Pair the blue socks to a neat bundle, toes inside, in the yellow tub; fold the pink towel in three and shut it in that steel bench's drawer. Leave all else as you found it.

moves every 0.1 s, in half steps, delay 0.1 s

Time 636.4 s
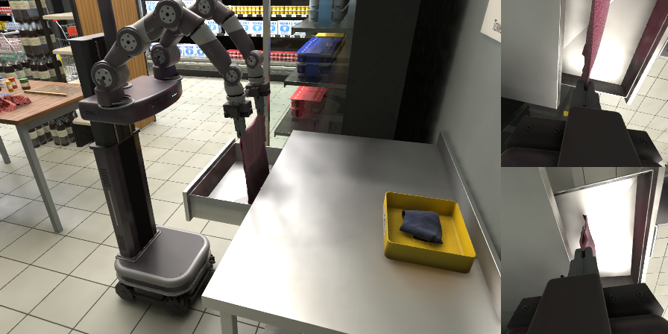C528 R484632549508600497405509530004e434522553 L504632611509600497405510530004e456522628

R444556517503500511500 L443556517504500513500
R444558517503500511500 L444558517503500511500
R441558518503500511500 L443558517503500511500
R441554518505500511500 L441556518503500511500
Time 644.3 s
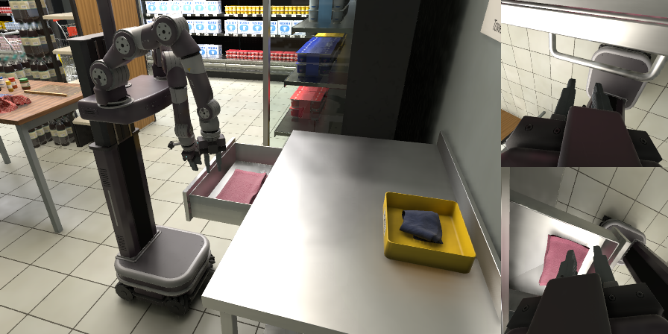C528 R462654528500600500404500473030e436532536 L434697605510594533471534411030e422575598

L548522486
L565510478496500499500
R502500501 L585506470490500501503
L598502464484500503500
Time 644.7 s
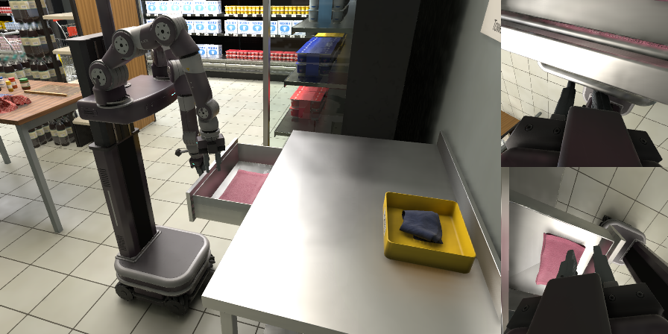C528 R461654528500600500404500473030e436532536 L446700602509595531472532410033e431579599

L602500459482500501500
L604496458480500502500
L604494458477500501503
L602494459479502498500
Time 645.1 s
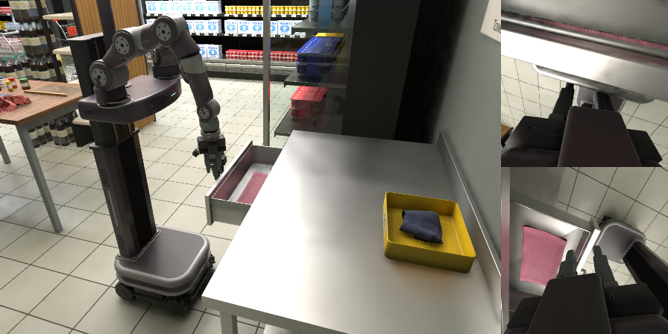C528 R462654528500600500404500473030e436532536 L463701595506598520471520406036e445580602

L601494461482502495500
L603496460481502491500
L603496460481504487500
L601496461483504484500
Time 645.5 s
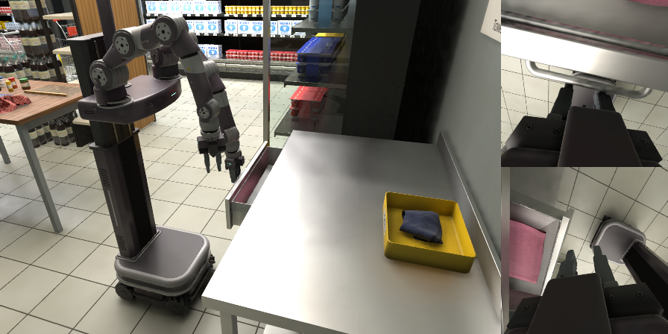C528 R462654528500600500404500473030e436532536 L486701588509599505472508404037e454583605

L601496461482504482504
L595496463482504482500
L586496468487504485500
L572494474
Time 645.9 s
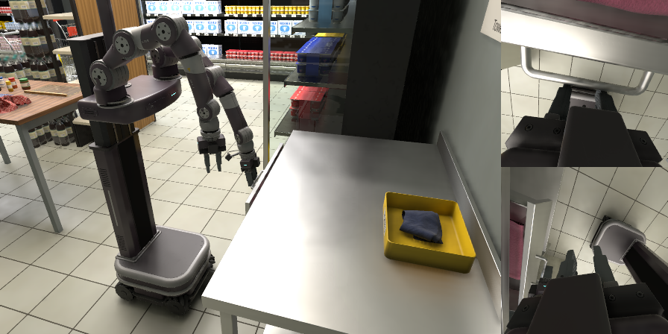C528 R462654528500600500404500473030e436532536 L502702582518598496471501404041e458590608

L554492479496502495500
L543492483
L535492485
hold
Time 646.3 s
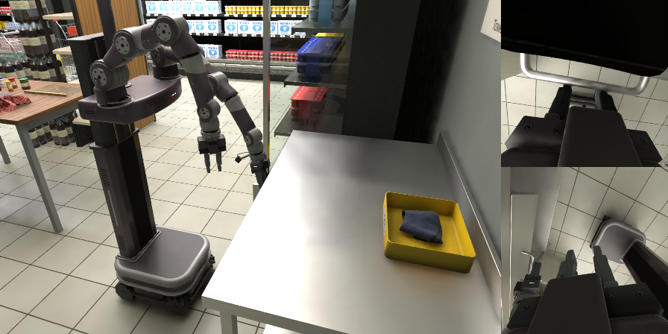C528 R462654528500600500404500473030e436532536 L511702579519598495471500404041e460596608

hold
hold
L514490492
L518490490
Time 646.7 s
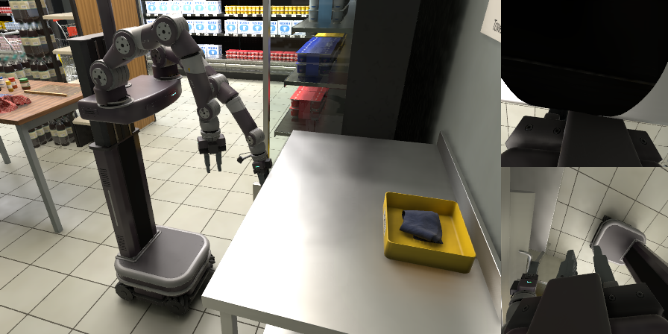C528 R462654528500600500404500473030e436532536 L512702579520598495471500404041e460597608

hold
hold
hold
L498484499
L478476509
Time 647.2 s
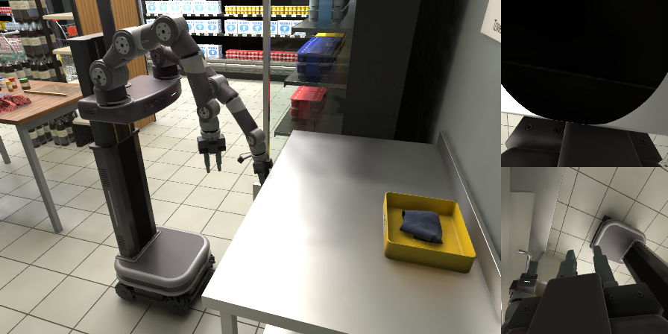C528 R462654528500600500404500473030e436532536 L512702578520598494471500404041e460595608

L450464528500502500500
L432454546501502504500
L436444557502502506500
L449440566502500508500
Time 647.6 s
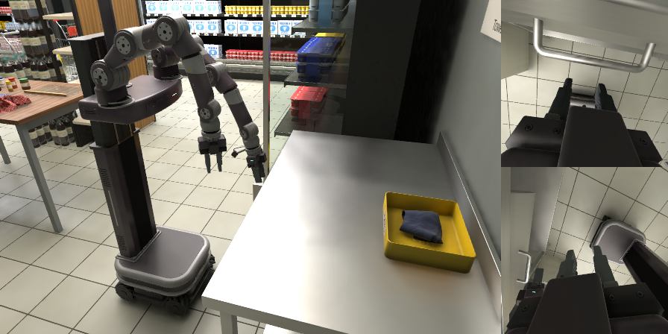C528 R462654528500600500404500473030e436532536 L501692587519598494470500405041e459576610

L463440570503500510500
L475438575505500509500
L486436577505500509500
L493440573503500510500
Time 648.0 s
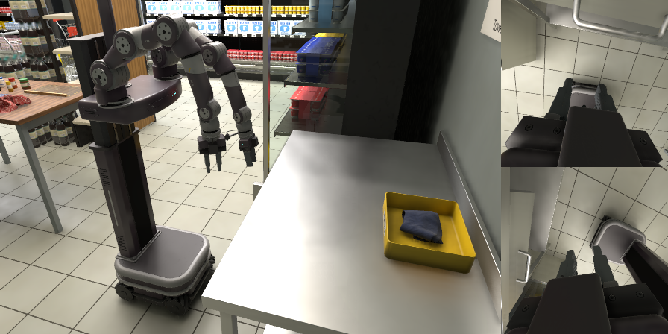C528 R462654528500600500404500473030e436532536 L496681600514599495470500405041e460559619

L500450561502500508500
L503464543
R498498501 L503480522
L500492508
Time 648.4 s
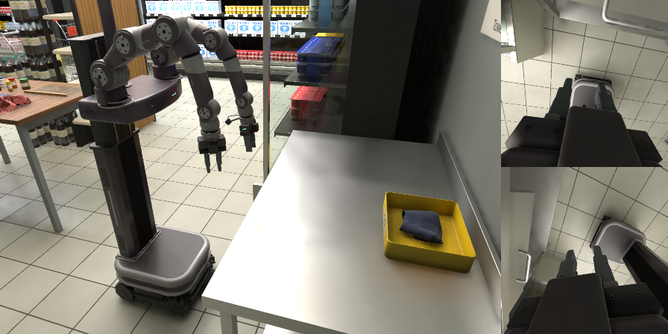C528 R462654528500600500404500473030e436532536 L496671612510599496470499405041e461551625

hold
hold
hold
hold
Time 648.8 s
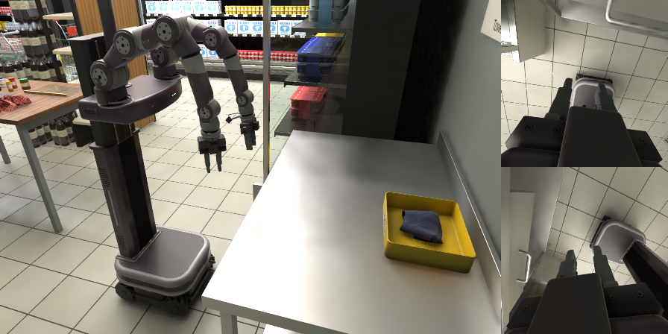C528 R462654528500600500404500473030e436532536 L496671612510599497470500405041e461551625

hold
hold
hold
hold
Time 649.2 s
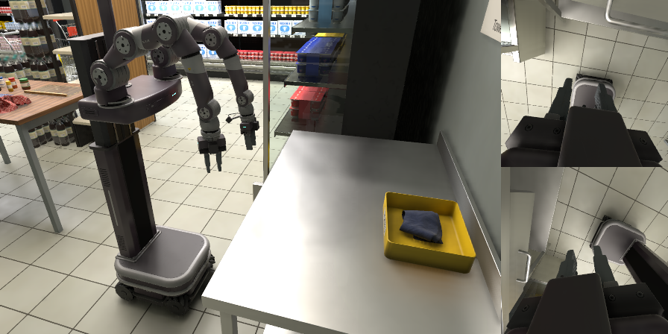C528 R462654528500600500404500473030e436532536 L496671612510599497470500405041e461551625

hold
hold
hold
hold
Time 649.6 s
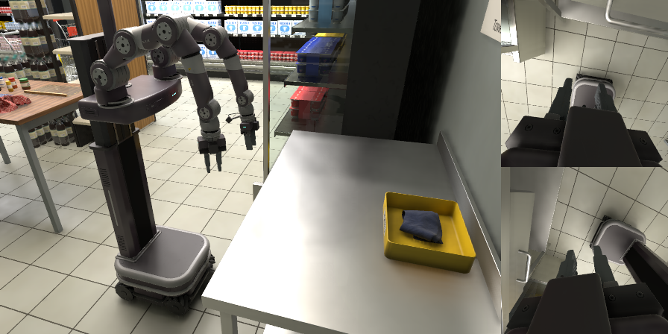C528 R462654528500600500404500473030e436532536 L496671612510599497470500405041e461551625

done
